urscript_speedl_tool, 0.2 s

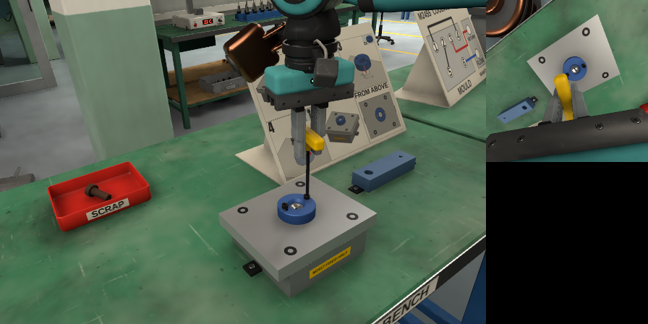R 79 243 476, 1 100 0, -96 1 -28, 15. Camera 422, -3 48 88, 100 7 0

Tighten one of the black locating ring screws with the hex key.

speedl(in_tool([0.002, 0.000, 0.004, 0.00, 0.00, -2.01]), a=5)
rq_move(255)
